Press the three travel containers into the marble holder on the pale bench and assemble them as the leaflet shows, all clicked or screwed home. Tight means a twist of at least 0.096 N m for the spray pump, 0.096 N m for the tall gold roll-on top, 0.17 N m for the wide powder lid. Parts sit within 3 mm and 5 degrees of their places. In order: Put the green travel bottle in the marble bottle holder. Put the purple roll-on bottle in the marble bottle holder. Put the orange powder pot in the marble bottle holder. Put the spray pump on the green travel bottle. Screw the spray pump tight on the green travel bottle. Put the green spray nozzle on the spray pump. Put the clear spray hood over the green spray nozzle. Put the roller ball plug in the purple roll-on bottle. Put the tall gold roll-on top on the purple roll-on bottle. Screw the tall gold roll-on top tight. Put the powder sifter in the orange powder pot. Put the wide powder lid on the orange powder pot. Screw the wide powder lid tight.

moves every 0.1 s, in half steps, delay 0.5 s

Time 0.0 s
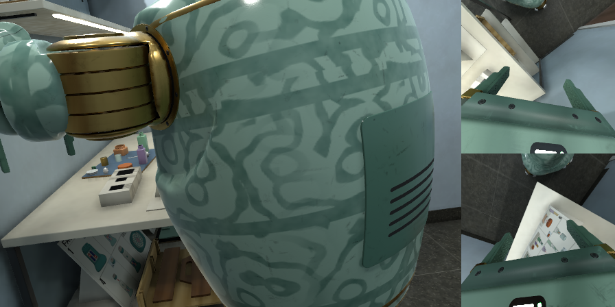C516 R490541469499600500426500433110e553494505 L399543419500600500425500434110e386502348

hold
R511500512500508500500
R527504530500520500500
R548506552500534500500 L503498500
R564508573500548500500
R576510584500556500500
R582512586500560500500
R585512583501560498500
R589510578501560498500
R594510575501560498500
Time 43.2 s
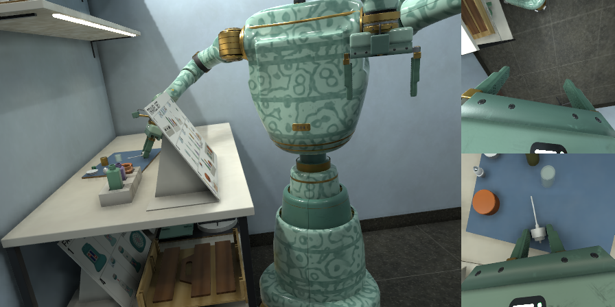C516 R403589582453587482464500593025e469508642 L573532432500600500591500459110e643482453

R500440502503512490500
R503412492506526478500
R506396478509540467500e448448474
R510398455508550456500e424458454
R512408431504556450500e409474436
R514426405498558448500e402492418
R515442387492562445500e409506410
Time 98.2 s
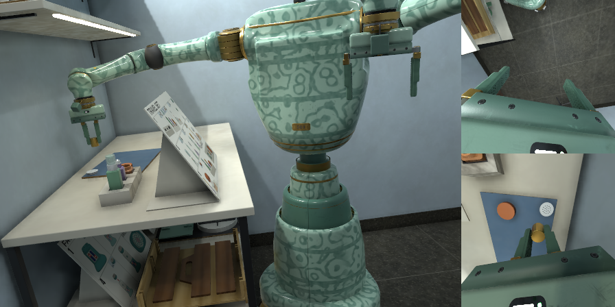C516 R371565551500600500405500470024e428497595 L573532432500600500591500459110e643481453

R576492410500462498500
R579494420500466500500
R578500434498472500500
R562506455498482498500
R540512475500488498500
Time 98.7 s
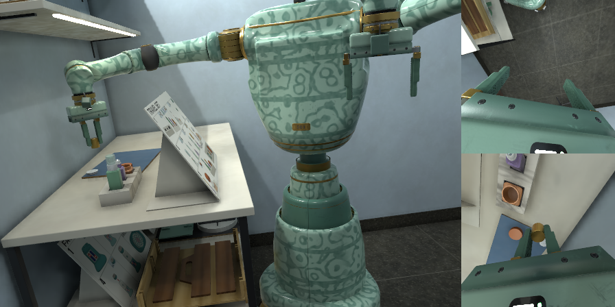C516 R386560519500600500427500432024e425497579 L573532432500600500591500459110e643481453

R519508490
hold
hold
R500500502
hold
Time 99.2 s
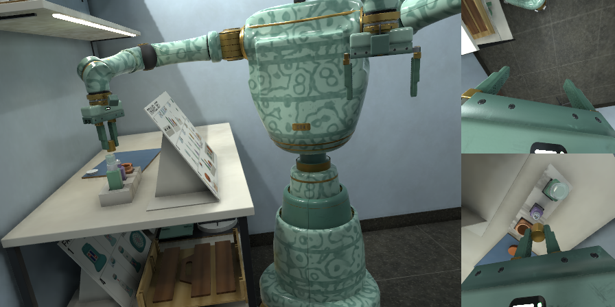C516 R405560502500600500446500416024e425497571 L573532432500600500591500459110e643481453

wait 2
R500512502
R500526502
R500532502
R500530502
R500526500
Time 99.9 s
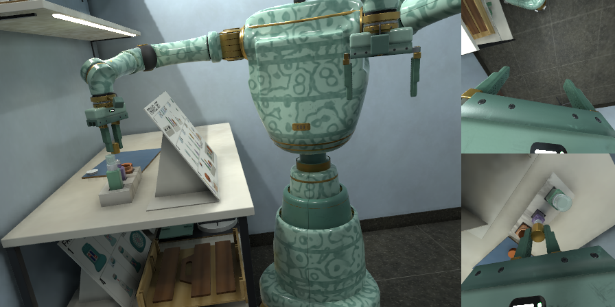C516 R407561501501600500447500415024e425497571 L573532432500600500591500459110e643481453

R500520500
R500516500
R500514502500500502500
R500508502
hold
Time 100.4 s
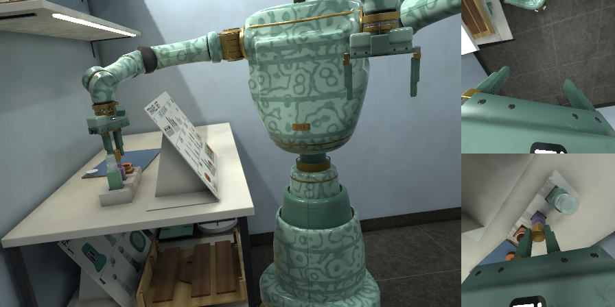C516 R406567501501600500447501415024e425499570 L573532432500600500591500459110e643481453

hold
R500504500500526500500
R500504500500558500500
R500504500500584500500
R500504500500600500500
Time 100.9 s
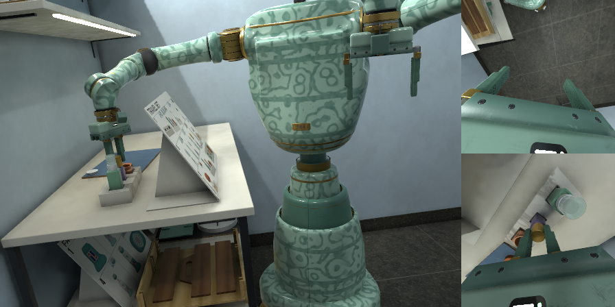C516 R406571501500600500447500415024e425501570 L573532432500600500591500459110e643481453

R500504500500608502500
R500504500500610502500
R500504500500610500500
R500504500500610500500
R500502500502610502500
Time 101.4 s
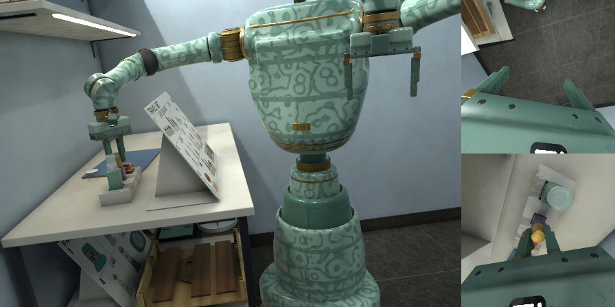C516 R406571501500600500420500440024e425502570 L573532432500600500591500459110e643481453

R500502500502610500500
R500502500500610500500
R500502500502610502500e500500498
R500502500502610500500
R500502500500610500500
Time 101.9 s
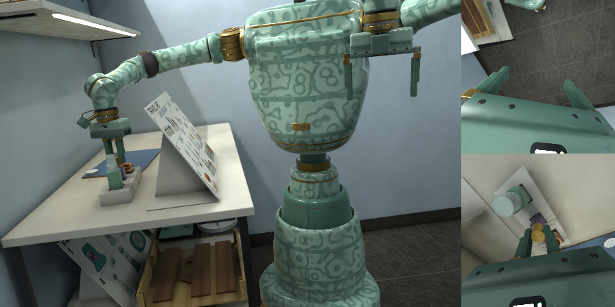C516 R407571501500600499407501537024e425504570 L573532432500600500591500459110e643481453

R500502500502610502500
R500502500502610500500
R500502500500610500500
R500500502500610500500
R500500502500610500500
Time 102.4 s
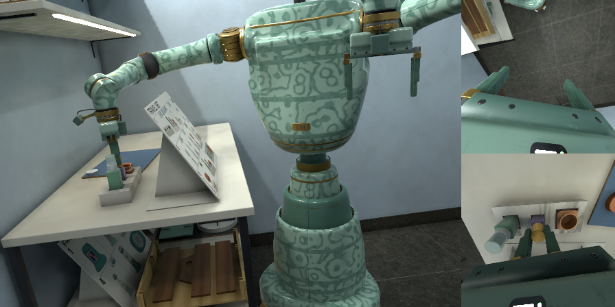C516 R407571501500600499484501599024e426505570 L573532432500600500591500459110e643481453

R500500500502608500500
R500500500502608500500
R500500500500606500500
R500500502500590500500
R500500502500570500500
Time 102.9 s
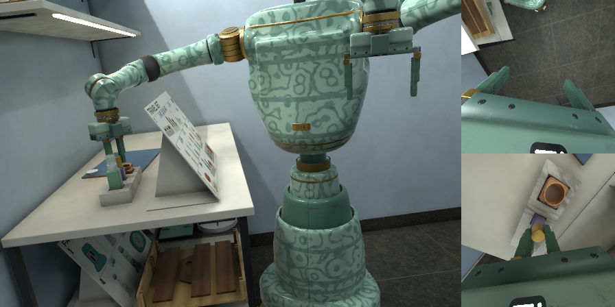C516 R407572501500600499576500565024e426507571 L573532432500600500591500459110e643481453

R500500500500540500500
hold
hold
hold
hold
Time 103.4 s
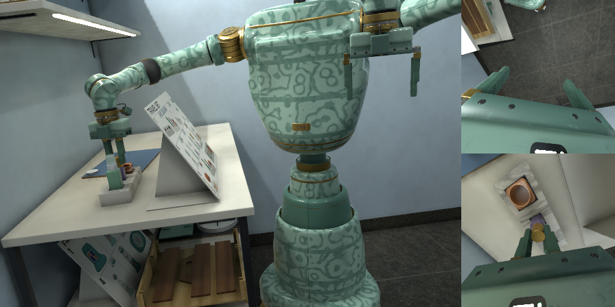C516 R406572501500600500595500468024e426510571 L573532432500600500591500459110e643481453

R500500502500498500511
R500500502500492500500
R500498500500472500500
R500498500500448500500
R500500500500424500500
R500500502500406500500
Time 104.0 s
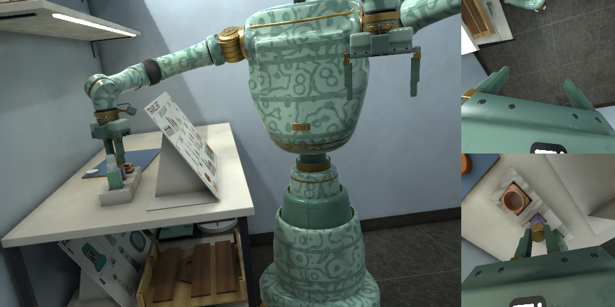C516 R406572501500600500591500458025e426510571 L573532432500600500591500459110e643481453

R500498502500400500500
R502498500500398500500
R502500500500398500500e498486498
R500498500500398500500
R500498502500398500500
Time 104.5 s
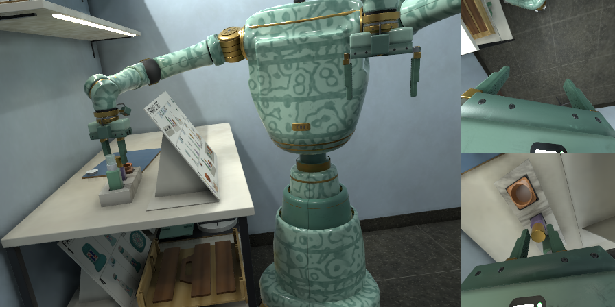C516 R406572501500600500600500502035e426509571 L573532432500600500591500459110e643481453

R500500502500398500500
R500500500500398500500
R500498500500398498500
R502498500500398498500
R502498500500400500500
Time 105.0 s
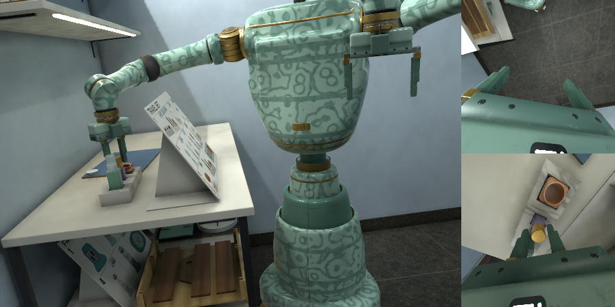C516 R406572501500600500563500578035e426506570 L573532432500600500591500459110e643481453

R500498502498400500500
R500500502498398500500
R500500500500398500500
R500498500500398500500
R502498500500398498500
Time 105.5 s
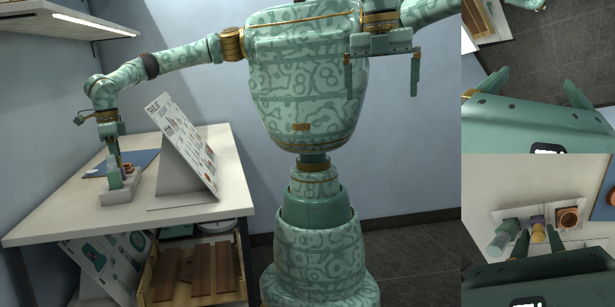C516 R406572501500600500472500596035e426505570 L573532432500600500591500459110e643481453

R500500500500398500500
R500500500500398500500
R502498502500398498500
R502498502500398498500
R500498500500398500500
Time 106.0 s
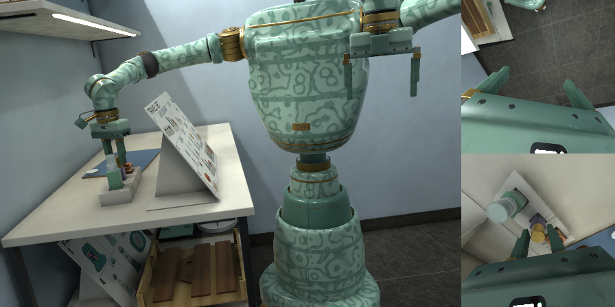C516 R406572501500600500403500523035e425503570 L573532432500600500591500459110e643481453

R500500500500398500500
R500500500500402500500e500488500
R500500502500420498500
R500498502500442498500
R500498500500468500500
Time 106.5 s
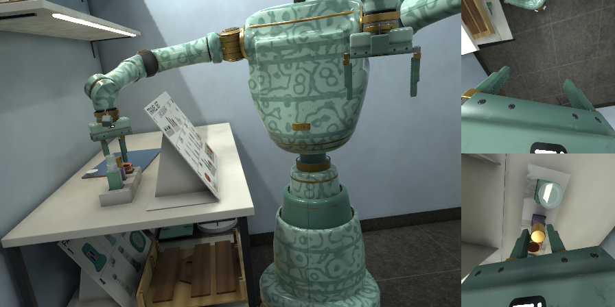C516 R406572501500600500426500433035e425502570 L573532432500600500591500459110e643481453

R500498500500488500465
hold
R500500502500502500500
R500500500500504500500
R500500500500508500500
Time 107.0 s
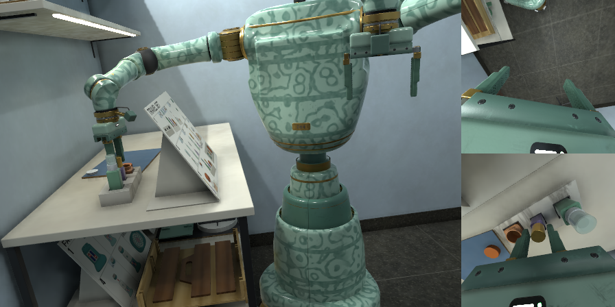C516 R406572501500600500487500401035e425500569 L573532432500600500591500459110e643481453

R500500500500530500500
R500500500500556502500
R500500500500582502500
R500500500500600500500
R500500500500608500500
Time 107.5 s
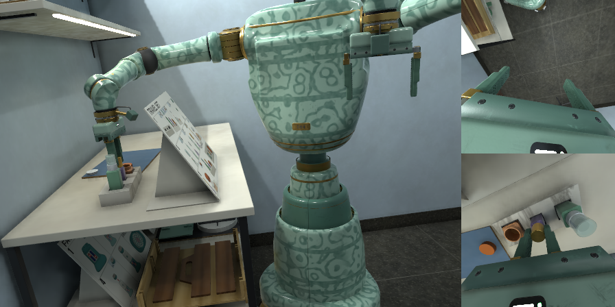C516 R406572501500600500491500400025e425500569 L573532432500600500591500459110e643481453

R500500500500608502500
R500500500500610502500
R500500500500610502500
R500500500500608502500
R500500500500608502500
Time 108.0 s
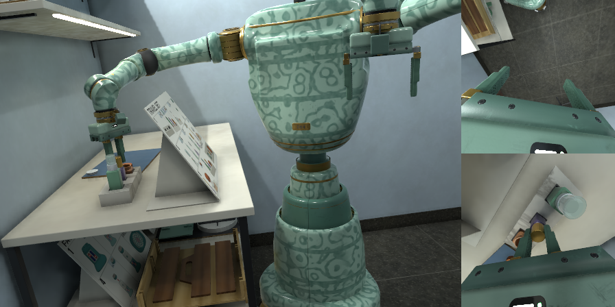C516 R406572501500600500437500423025e425501570 L573532432500600500591500459110e643481453

R500500500500610500500
R500500500500610500500
R500500500502610502500e500500498
R500500500502610502500
R498500500500610500500
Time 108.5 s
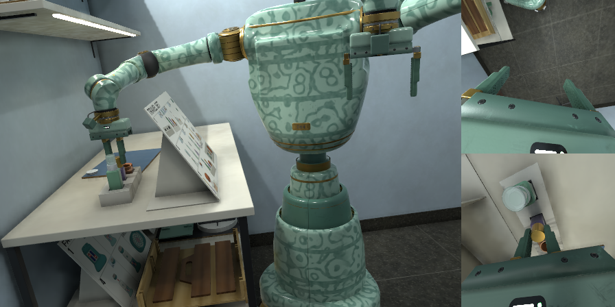C516 R407572501500600500401500514025e425503570 L573532432500600500591500459110e643481453

R498500500500608500500
R498500500502608502500
R498500500502610500500
R498500502500610500500
R500500502500610500500
